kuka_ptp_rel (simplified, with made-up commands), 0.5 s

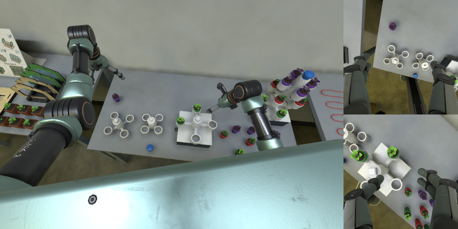R joints -4 22 110 29 -86 69, 463 -289 959, 30 16 -94, 48 -88 0, 73, tips 0 -46 146, 12 45 147, -12 45 146. L joints 51 0 48 0 -98 90, 657 237 1031, 0 0 -100, 0 -100 0, 126, tips 0 75 145, 12 -74 147, -12 -74 147. Torso joints 879. Base. Head -9 63. Camera 117 -10 1620, 45 -7 -89, -15 -99 0

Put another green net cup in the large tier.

R: PTP_REL {A1 -19.12, A2 18.72, A3 0.74, A4 12.16, A5 22.32, A6 4.97}
R: GRIP(74.1)
L: PTP_REL {A1 0.17, A2 -0.01, A3 -0.37, A4 -0.01, A5 0.17, A6 0.00}
